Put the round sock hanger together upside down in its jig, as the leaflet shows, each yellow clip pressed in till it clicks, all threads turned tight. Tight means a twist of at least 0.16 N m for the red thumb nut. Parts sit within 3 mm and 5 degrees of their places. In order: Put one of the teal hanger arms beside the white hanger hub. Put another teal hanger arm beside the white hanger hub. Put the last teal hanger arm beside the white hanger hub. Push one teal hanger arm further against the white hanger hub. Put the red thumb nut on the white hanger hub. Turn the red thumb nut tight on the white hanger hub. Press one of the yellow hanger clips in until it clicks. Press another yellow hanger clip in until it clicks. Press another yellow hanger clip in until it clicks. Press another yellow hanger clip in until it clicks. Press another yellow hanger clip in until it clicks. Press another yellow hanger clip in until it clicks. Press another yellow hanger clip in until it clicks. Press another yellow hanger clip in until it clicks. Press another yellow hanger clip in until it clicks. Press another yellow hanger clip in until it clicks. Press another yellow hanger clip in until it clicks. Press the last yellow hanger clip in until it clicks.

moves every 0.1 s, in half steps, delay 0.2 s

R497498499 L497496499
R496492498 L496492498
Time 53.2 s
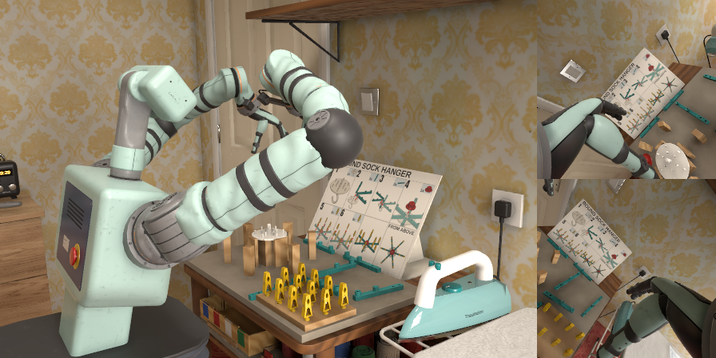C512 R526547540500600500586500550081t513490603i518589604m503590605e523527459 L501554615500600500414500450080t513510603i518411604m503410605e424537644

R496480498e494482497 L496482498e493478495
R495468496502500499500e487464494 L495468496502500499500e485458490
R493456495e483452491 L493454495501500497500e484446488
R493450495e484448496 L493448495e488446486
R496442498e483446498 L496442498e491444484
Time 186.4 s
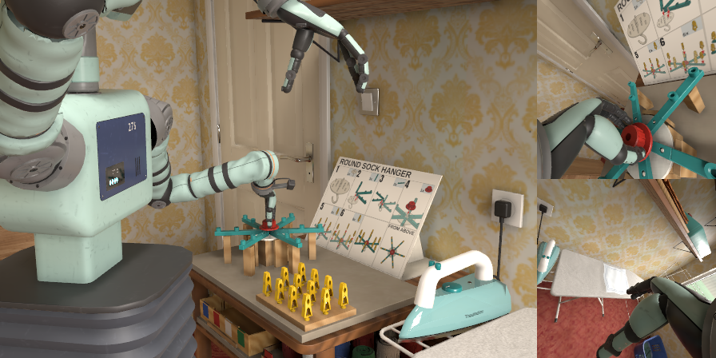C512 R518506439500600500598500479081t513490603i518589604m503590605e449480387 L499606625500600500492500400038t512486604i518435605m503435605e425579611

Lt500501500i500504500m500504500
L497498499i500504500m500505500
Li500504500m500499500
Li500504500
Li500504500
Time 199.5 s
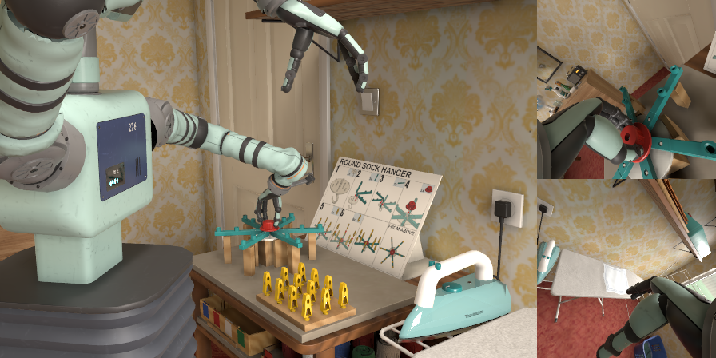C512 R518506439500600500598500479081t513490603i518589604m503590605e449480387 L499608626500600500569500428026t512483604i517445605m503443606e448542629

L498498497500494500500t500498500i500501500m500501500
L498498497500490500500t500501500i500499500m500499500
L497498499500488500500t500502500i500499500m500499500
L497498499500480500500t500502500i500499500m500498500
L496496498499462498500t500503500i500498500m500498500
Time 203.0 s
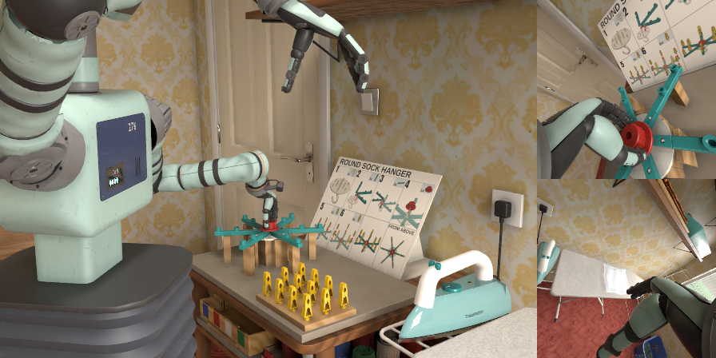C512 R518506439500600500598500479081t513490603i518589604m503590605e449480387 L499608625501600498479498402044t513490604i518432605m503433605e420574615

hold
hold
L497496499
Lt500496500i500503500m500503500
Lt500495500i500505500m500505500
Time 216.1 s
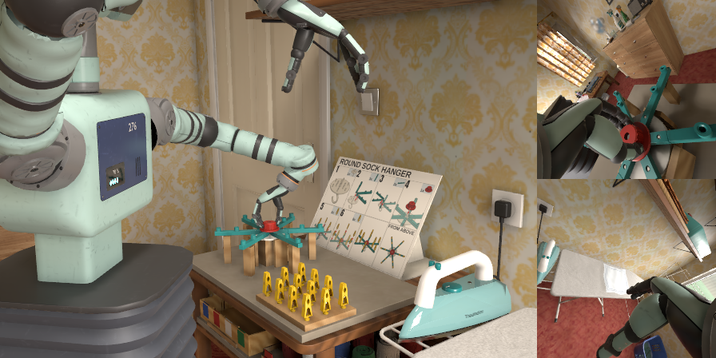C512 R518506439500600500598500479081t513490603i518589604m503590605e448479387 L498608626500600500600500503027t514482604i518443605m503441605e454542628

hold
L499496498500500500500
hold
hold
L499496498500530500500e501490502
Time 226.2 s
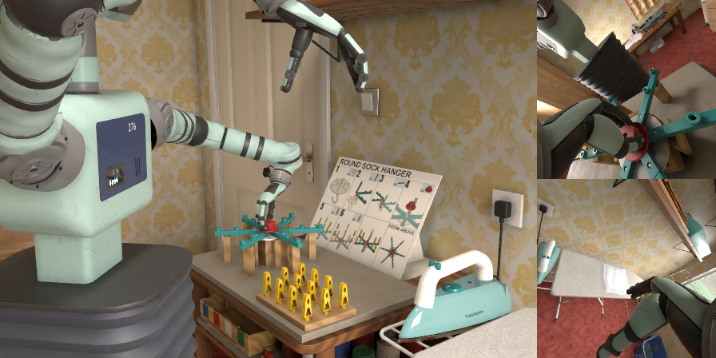C512 R518506439500600500598500479081t513490603i518589604m503590605e448479387 L497608626500600500552500585022t521475603i519443605m504438605e447541630

L501496495500392500500t492516501i499488500
L498496497501390497500t494510500i499493500m500497500
L498496497501388497500t497503500i500499500m500502500e409480499
L497494499499396498500t500499500e418486494
L497494499499436498500
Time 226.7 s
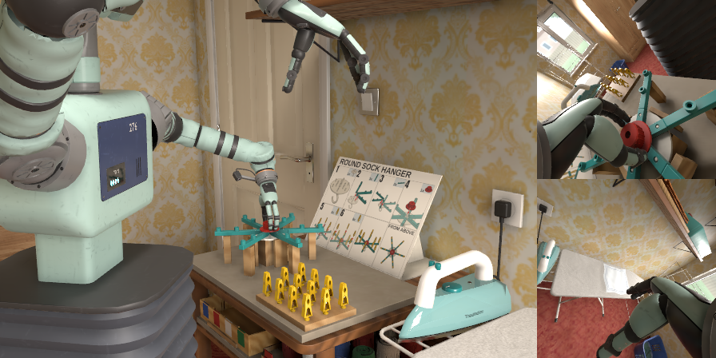C512 R518506439500600500598500479081t513490603i518589604m503590605e448479387 L498608624499600501461499592049t513492604i517430605m504429605e429538632

L499496498t500499500
L501496497499496498500
hold
hold
hold
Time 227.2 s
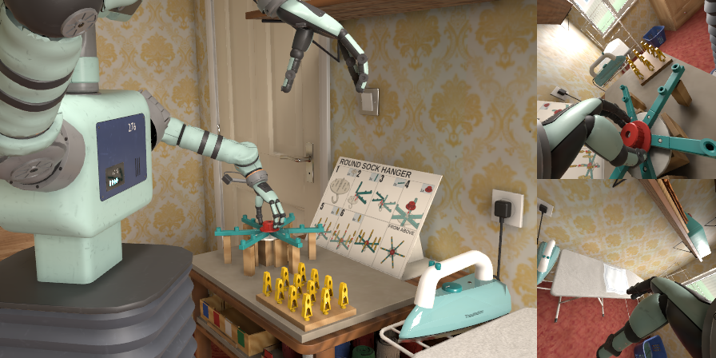C512 R518506439500600500598500479081t513490603i518589604m503590605e448479388 L498608624500600500429500570047t513490604i518431605m504431605e418536631

hold
L496496498
hold
hold
Lt500497500i500503500m500502500
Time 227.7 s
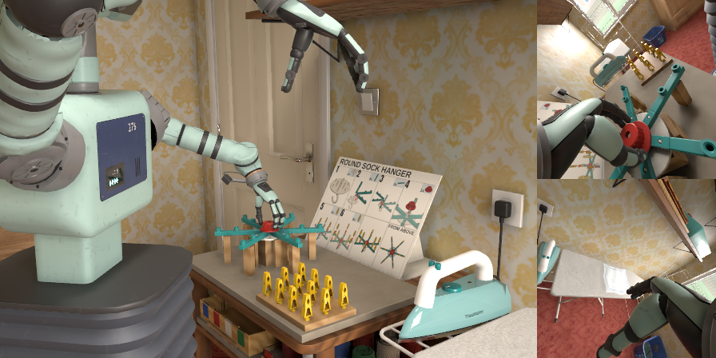C512 R518506439500600500598500479081t513490603i518589604m503590605e448479388 L498608624500600500429500570047t513490604i518431605m504431605e418536631

Lt500495500i500505500m500504500
Lt500495500i500505500m500505500
Lt500496500i500505500m500505500
Lt500496500i500504500m500504500
Lt500496500i500504500m500504500
Lt500496500i500504500m500504500
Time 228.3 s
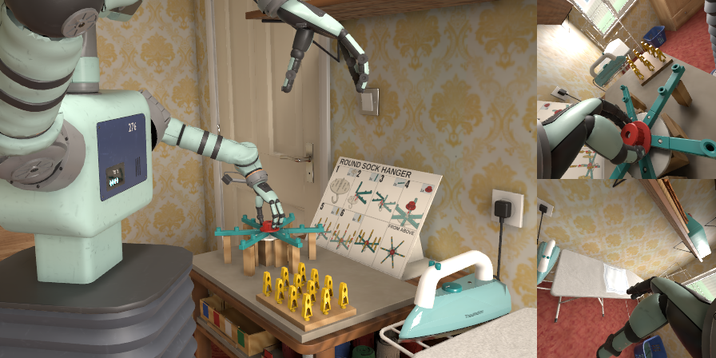C512 R518506439500600500598500479081t513490603i518589604m503590605e448479388 L498608624500600500429500570035t513485604i518438605m504437605e418536631

Lt500496500i500499500m500504500
Lt499500500i499500500m499500500
Lt500491498i500506499m500502499
Lt501482495i500512497m500505498
Lt501484496
Lt501483496i499511498m500507499
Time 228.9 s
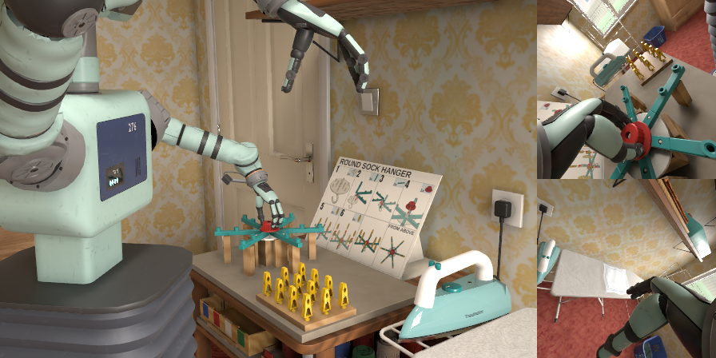C512 R518506439500600500598500479081t513490603i518589604m503590605e448479388 L498608624500600500429500570028t513481604i518440605m504440605e418536631

L499498498
Li499511497m500507498
Lt501481495i499512497
Lt502479493i499513496m500508497
Lt502477493i499514496
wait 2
L499498498500510500500
L497498499500520500500
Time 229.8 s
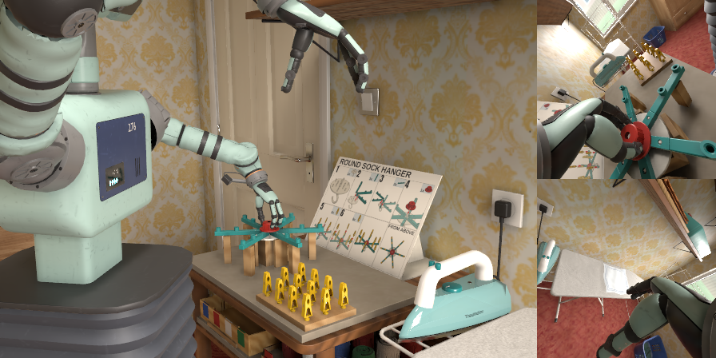C512 R518506439500600500598500479081t513490603i518589604m503590605e448479388 L498608624500600500429500571026t513480604i517442605m503441605e418536631

L497498499500516500500
hold
L499498498
hold
L499498498500502500500
L497498499500512500500t499477493m501507498
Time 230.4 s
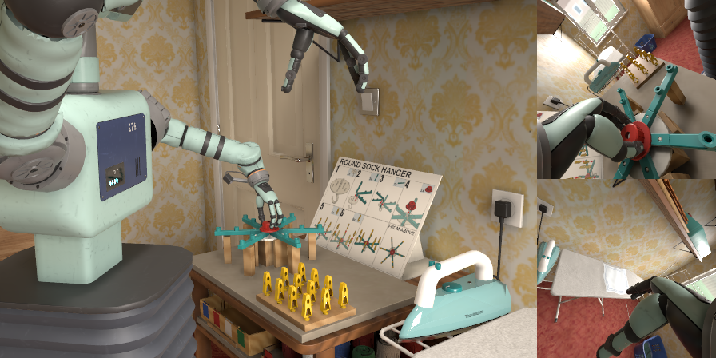C512 R518506439500600500598500479081t513490603i518589604m503590605e448479388 L498608624500600500437500577026t515480604i517442605m503441605e419537631

L497498499502520499500
L499498498502514499500
L499498498
L497498499500502500500t496477493
hold
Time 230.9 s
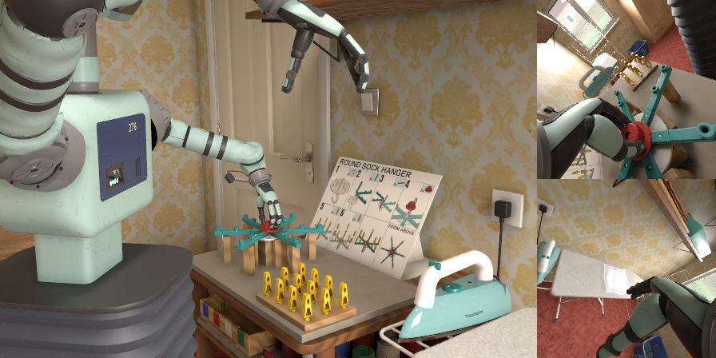C512 R518506439500600500598500479081t513490603i518589604m503590605e448479388 L498608624500600500444500583025t516480604i517442605m503442605e421538631

L499498498500504500500
L497498499500512500500t495478492
L497498499500520500500
L497498499500516500500
L499498498t493479492i501515495
hold
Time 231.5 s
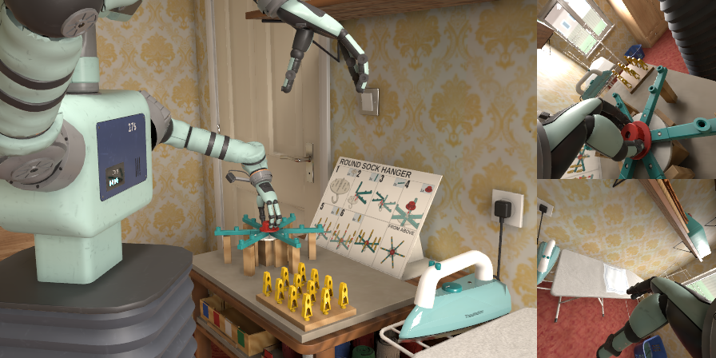C512 R518506439500600500598500479081t513490603i518589604m503590605e448479388 L498608624500600500451500587025t517479604i516441605m503441605e423539631

Lt492479493m502508498
L499498498500504500500
L497498499500514500500t491479493
L497498499500522500500
L497498499500518500500
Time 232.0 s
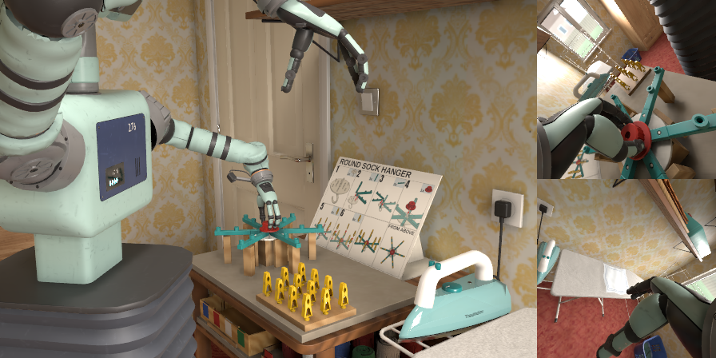C512 R518506439500600500598500479081t513490603i518589604m503590605e448479388 L498608624500600500455500589025t517479604i518442605m503441605e424539631

Lt489478492i499514496m501508497
hold
hold
L499498498500498500500t495490498i500507499m501504499
L499498498500492500500t501500500i501500500m501500500
L499498498500490500500t500501500i501499500m500499500
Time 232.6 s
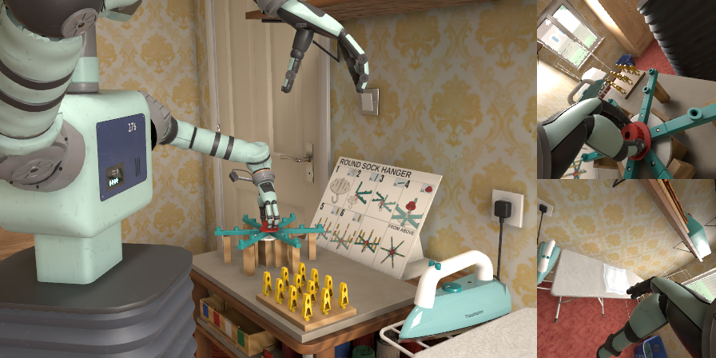C512 R518506439500600500598500479081t513490603i518589604m503590605e448479388 L498608624500600500463500593025t518479604i517442605m503441605e426540631

L499498498500486500500t499501500i500499500m500498500
L499496498500470500500t499502500i500498500m500498500
L499494498500456500500t499502500i500497500m500497500
L498494497500456500500t497509500i500491500m500493500
L496494498502466499500t496508500m500493500
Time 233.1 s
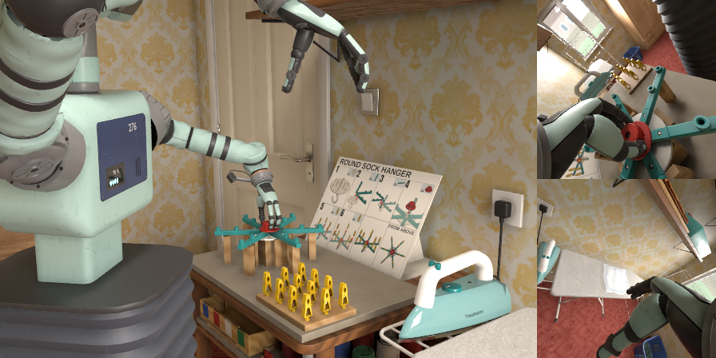C512 R518506439500600500598500479081t513490603i518589604m503590605e448479388 L498608624500600500448500585030t518482604i518440605m503439605e422539631

L497496499501480497500t496506500i500495500
hold
L499498498500500500500
Lt499500500
L499492498t499496500i500503500m500503500
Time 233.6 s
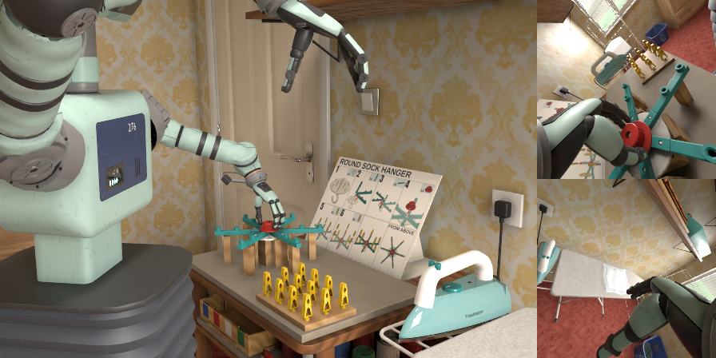C512 R518506439500600500598500479081t513490603i518589604m503590605e448479388 L498608624501600500427500569046t514490604i518431605m503431605e416537630

L501472497t499490500i500508500m500509500
L508452493t499494500i500506500m500507500
L528442480500504500500t500493499i500504499m501502499e519484505
L549438461500506500500t500500501i500502500m500502500e539482508
L559446441500506500500t500497500i500504500m500505500
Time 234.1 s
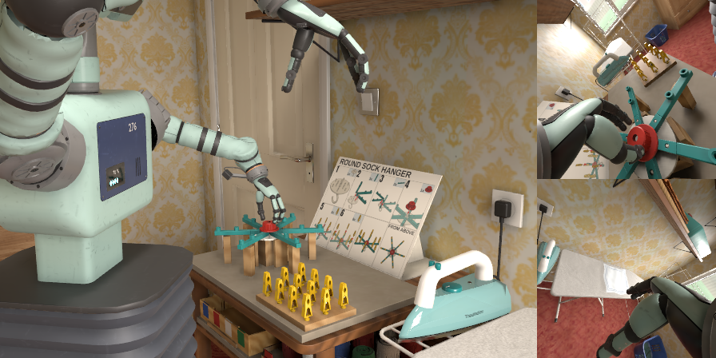C512 R518506439500600500598500479081t513490603i518589604m503590605e448479388 L499603624500600500428500569033t513484604i518437605m503438605e417534631

L555462427500506500500t500497500m500504500
L552472417500506500500t500498500i500501500m501500500
L549478412499506498500t501489498i500506499m500502499
L547484409499508498500t500499500i500501500m500502500e571466496
L544490408499508498500t500496499i500503500e585456488
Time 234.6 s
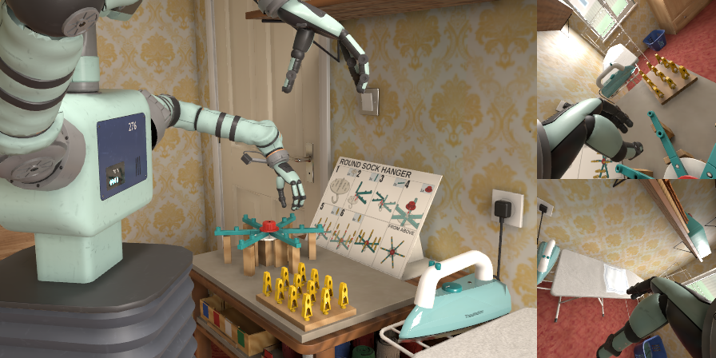C512 R518506439500600500598500479081t513490603i518589604m503590605e448479388 L514591607499600501432499573026t513480604i518442605m504441605e431527632

L541496410499506498500t501489497i500507498m500505499e581456484
L536498415499506498500t500499500i500501500m500501500e568498486
L536502415499506498500t499505502i500497501m500499501e553546493
Re503504501 L536508410497506499500t499508502m500498501e556578489
L535514404497506499500
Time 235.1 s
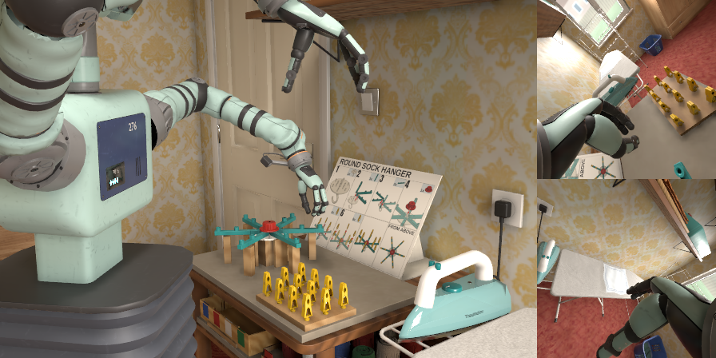C512 R518506439500600500598500479081t513490603i518589604m503590605e448479388 L526590583500600501437499577010t514470602i518448604m503446604e451518629

L534516402499508498500
L531524402499508498500
L525532403499506498500
L519542408499506498500
L511552415499508498500
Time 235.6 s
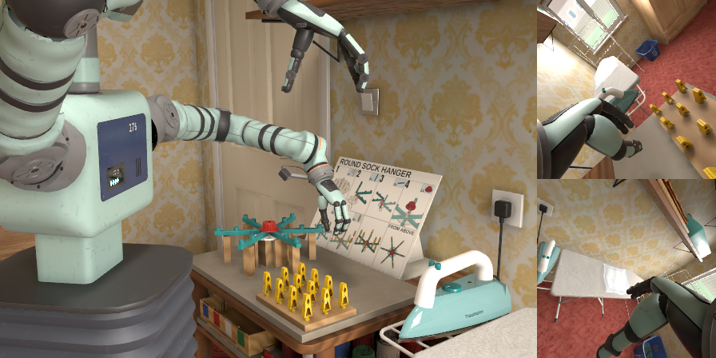C512 R518506440500600500598500479081t513490603i518589604m503590605e448480388 L536595558499600500442499581021t512478604i518443605m503444605e468540623

L500564428501506497500
L489574444501506497500
L485572465
L488562484500502500500
L493550495
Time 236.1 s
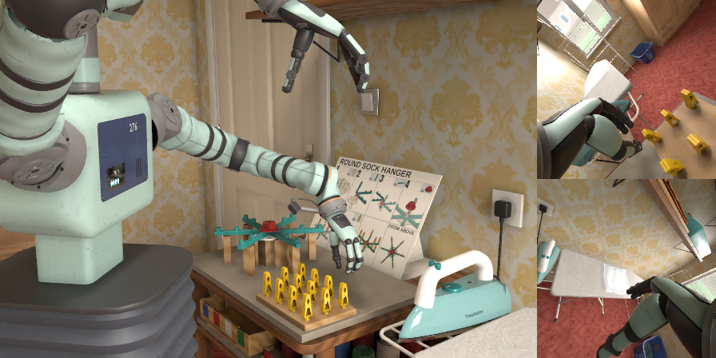C512 R518506439500600500598500479081t513490603i518589604m503590605e448480387 L538611537500600501447499585022t513478604i518443605m503444605e478558610

L496540500
L497524499499500498500
hold
hold
hold
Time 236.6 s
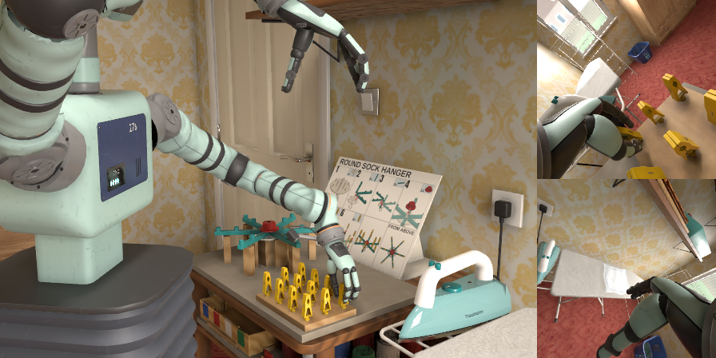C512 R518506439500600500598500479081t513490603i518589604m503590605e448480387 L537625535500600500448500585022t513478604i518443605m503444605e476565607

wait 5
L498498501
hold
hold
L501498502t500498500i500502500m500502500
L503498501t500494500i500505500m500505500
Li500505500m500505500
Lt500495500i500505500m500505500
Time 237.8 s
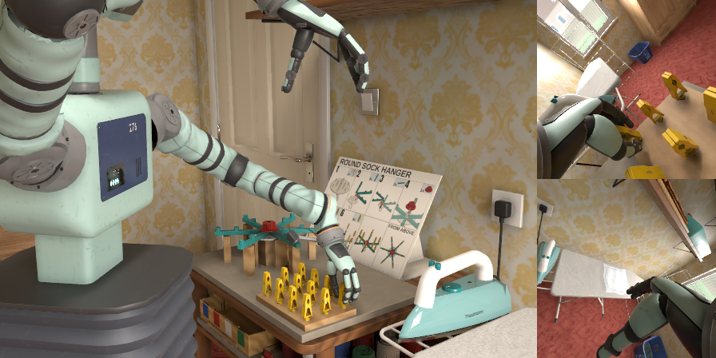C512 R518506439500600500598500479081t513490603i518589604m503590605e448480387 L537625535500600500447500585021t513477604i518444605m503444605e476565607

L498496501t500495500i500506500m500505500
Li500506500m500505500
Lt500497499i500502499m500501499
L498494501t501490496i499505497m500502498
L504476507t502483493i499509495m500504497
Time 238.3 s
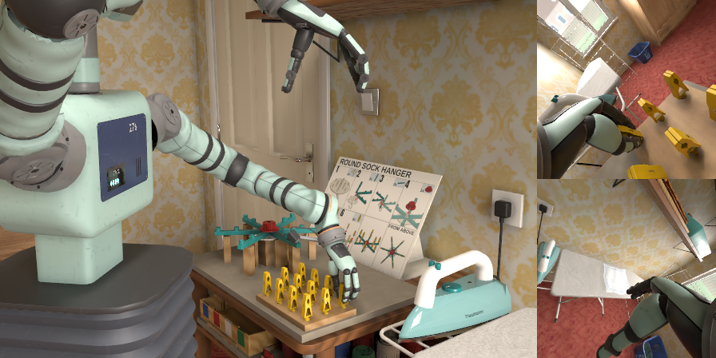C512 R518506439500600500598500479081t513490603i518589604m503590605e448480387 L538625535500600500448500585009t513472605i518450606m503451606e477565606

L510456517t502482493i499511496m500506498
L510448545m500506498
L508448574t501484494
L499454591m501506497e469454543
L491458597
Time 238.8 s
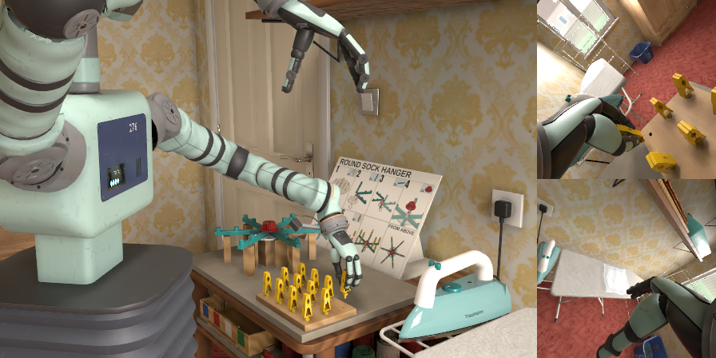C512 R518506439500600500598500479081t513490603i518589604m503590605e448480387 L540617541500600500447500585007t513470604i517450605m503451605e476559610

L485462598
L483466599
L482468598
L479472597501498502500
L476472599501492502500
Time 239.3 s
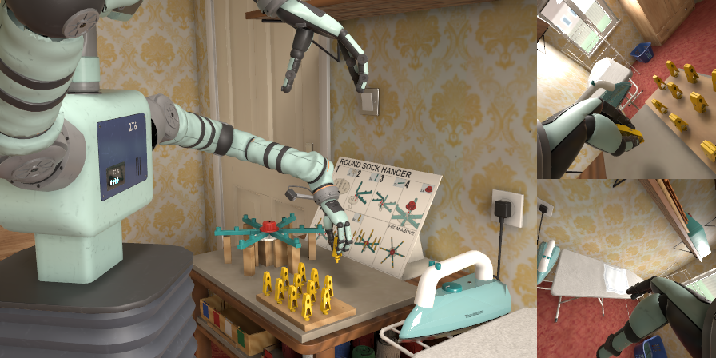C512 R518506439500600500598500479081t513490603i518589604m503590605e448479387 L538607568501600500448500585007t513470604i517451605m504451605e466545623

L473474598500484500500
L472476599500480500500
L469476598501478502500
L469478598501478502500
L468482597501478502500
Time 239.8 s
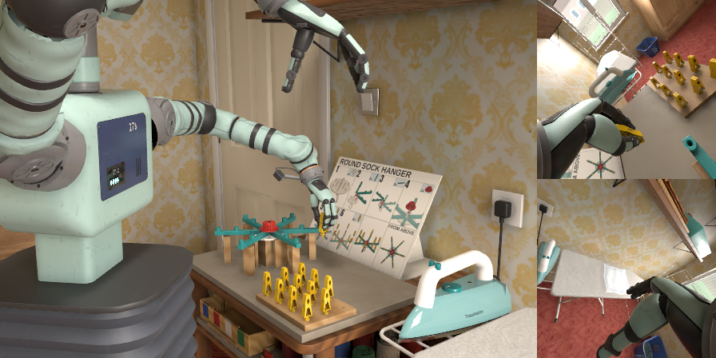C512 R518506439500600500598500479081t513490603i518589604m503590605e448479387 L532600595501600499439501579007t513470604i517451605m504451605e453531629

L465484596503478501500
L462484598502478499500
L459488597500478500500e452518504
L453494596501478502500e454528503
L447502588501478502500
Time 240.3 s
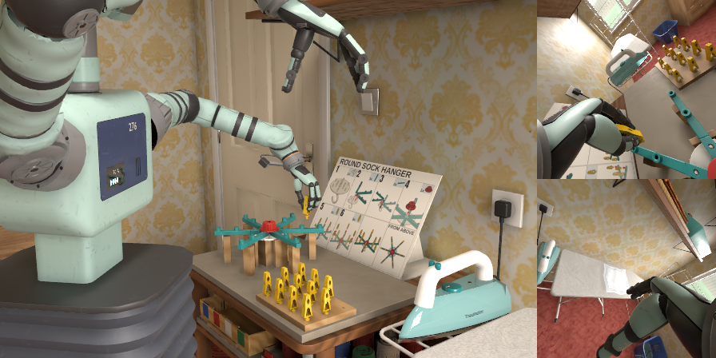C512 R518506439500600500598500479081t513490603i518589604m503590605e448479387 L524595623501600500424501565007t513470604i517451605m504451605e440525632

L443510574501480502500e456530500
L454520545501486502500e467534498
L470524517503492501500
L486514503503496501500
L495502499
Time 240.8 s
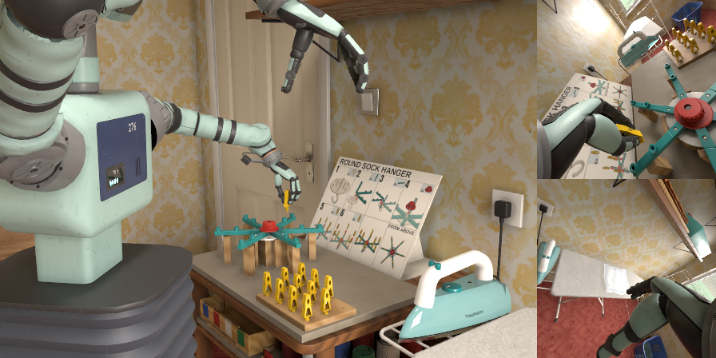C512 R518506439500600500598500479081t513490603i518589604m503590605e449480387 L511597644500600499414500551007t513470604i517451605m504451605e428533632

hold
hold
hold
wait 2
L499502498500508500500
L501506497500514500500
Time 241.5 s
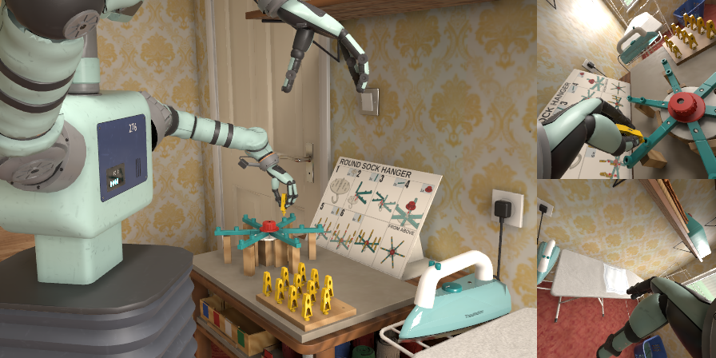C512 R518506439500600500598500479081t513490603i518589604m503590605e449480387 L510599644500600500413500549007t513470604i517451605m504451605e426534632

L501508497499510498500
L499512498
L497516499
L496518498
L496518498
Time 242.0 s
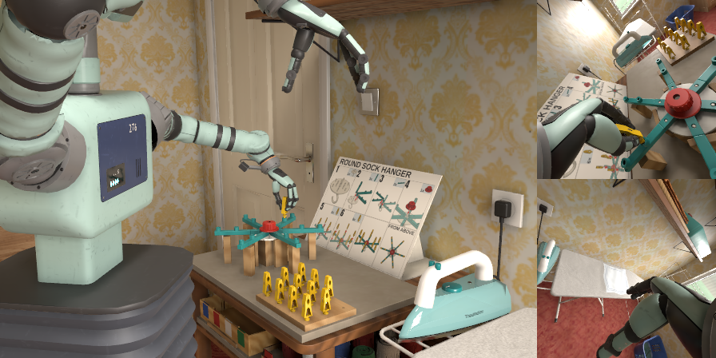C512 R518506439500600500598500479081t513490603i518589604m503590605e449480387 L510602644500600500416500555007t513470604i517451605m504451605e428537632

L497522499
L498520501
L498514504
L497500502
L498488501
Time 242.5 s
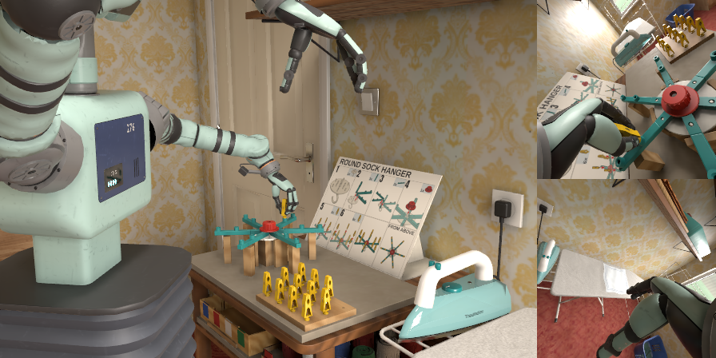C512 R517506439500600500598500479081t513490603i518589604m503590605e449480388 L510605644501600500416501555006t512471604i517451605m504451604e429540631

L500488500
L499490498500500500500
hold
hold
hold
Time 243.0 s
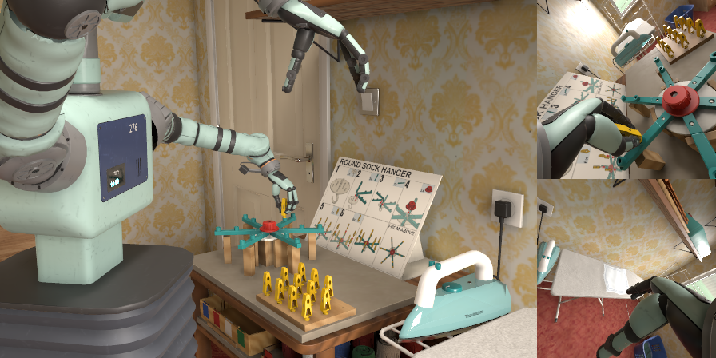C512 R518506440500600500598500479081t513490603i518589604m503590605e449480388 L510604644500600500416500555007t513471604i517451605m504451605e428539632

hold
hold
Le497530495
Le492564486
Le496584477
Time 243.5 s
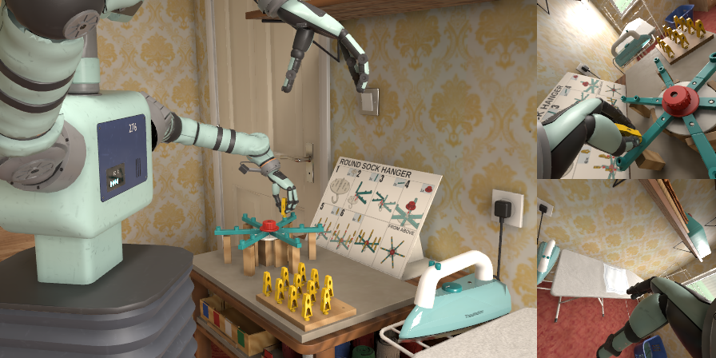C512 R518506439500600500598500479081t513490603i518589604m503590605e449480387 L510603644500600500416500555007t513471604i517451605m504451605e428538632

Le506590471
Lt501484494m500505498e516584468
L500498500t500492498i500505498m500502499e517560474
L499502498t500501500i500499500m500499500e511528487
Le504510495
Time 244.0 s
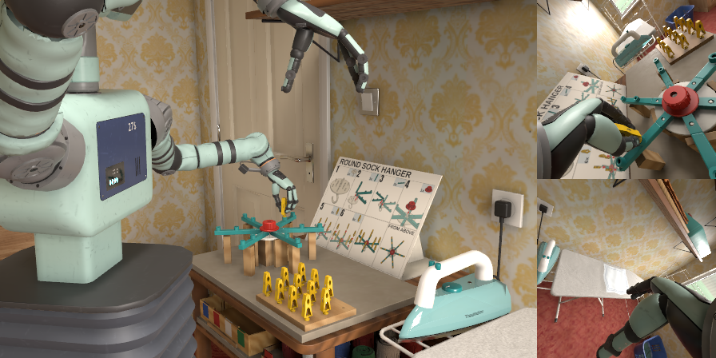C512 R518506439500600500598500479081t513490603i518589604m503590605e449479387 L510603644500600500416501555007t513471604i517451605m504451605e428559625

L497498499t500501500i500498500m500498500
L497482499t500501500i500498500m500498500
L497456499t500503500i500497500m500497500
L499430494t500505500i500495500m500495500
L499410489
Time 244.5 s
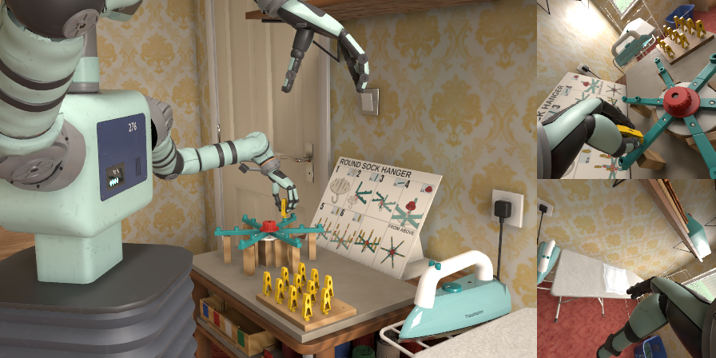C512 R518506439500600500598500479081t513490603i518589604m503590605e449480387 L510602644500600500416500555012t512473605i517448605m504448605e429563623

L500402477
L504406459
L506416439
L510428425
L511442415
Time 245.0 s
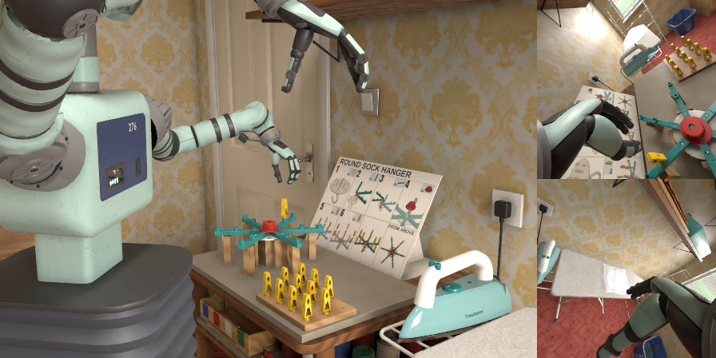C512 R518506439500600500598500479081t513490603i518589604m503590605e449480387 L511578637500600501416500555021t512478604i517444605m504444605e426550629

L512452408
L513462403e512482505
L511470399e518486503
L513480398
L514486395
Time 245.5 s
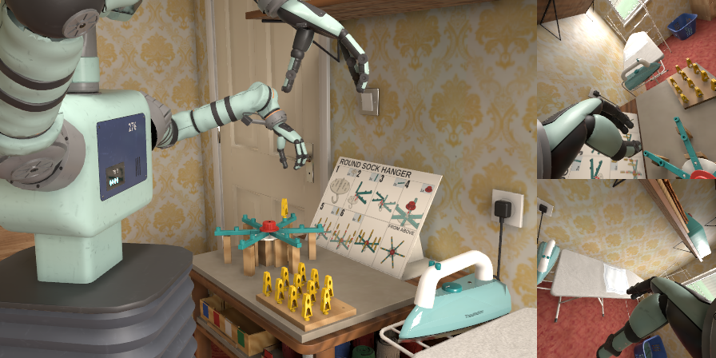C512 R518506439500600500598500479081t513490603i518589604m503590605e449479387 L515565613500600501416499555021t512478604i517444605m504444605e427542631

L514494395497504499500
L512500396497510499500
L514508395499514498500
L515514397499514498500
L513520398497514499500
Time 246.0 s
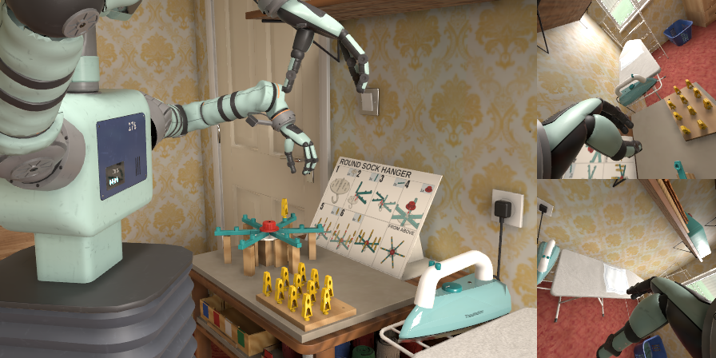C512 R518506439500600500598500479081t513490603i518589604m503590605e449479387 L519564584500600501419499559021t512478604i517444605m504444605e436535632

L513526398497516499500e572456489
L512534403499514498500e576476484
Re498498501 L512540412498512497500e575530478
L512550412496514498500
L513558414497516499500
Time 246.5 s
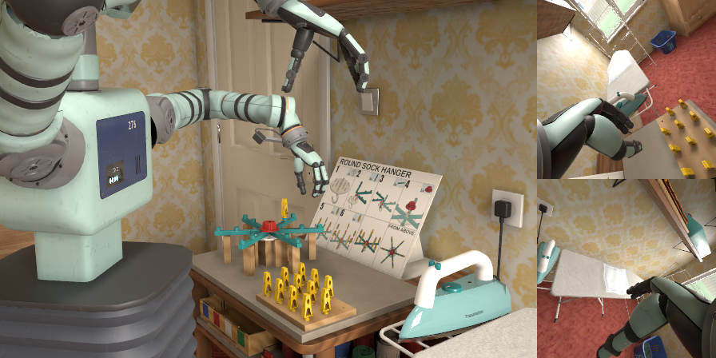C512 R518506439500600500598500479081t513490603i518589604m503590605e448479387 L522572558499600501427498569021t512478604i517444605m504444605e455523629

L512564420499516498500
L509574428499514498500
L505580437499514498500
L504588447499516498500
L503594461499516498500
